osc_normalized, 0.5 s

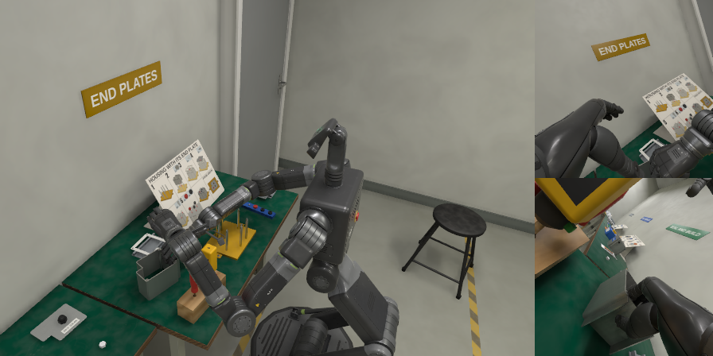R 516 289 70, 39 32 -87, 16 90 40, 0, tips 15 37 124, 21 52 124, 4 52 124, -13 53 122, -27 58 109. L 465 342 309, 39 -49 -78, -78 27 -56, 96, tips 15 12 123, 21 -106 124, 4 -106 125, -13 -107 122, -28 -104 102. Base. Camera -143 1134 1138, 28 -79 -54, -92 -38 7

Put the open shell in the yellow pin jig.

[0.002, -0.001, 0.191, 0.000, 0.000, 0.000, 0.99, 0.000, 0.000, 0.000, 0.000, 0.000, 0.000, 0.000, 0.000, 0.000, 0.000, 0.000, 0.000, 0.000, 0.000, 0.000, 0.000, 0.000, 0.000, 0.000, 0.000, 0.000, -1.00, 0.000, 0.000, 0.000, 0.000, 0.000, 0.000, 0.000, 0.000, 0.000, 0.000, 0.000, 0.000, 0.000, 0.000, 0.000, 0.000, 0.000, 0.000]
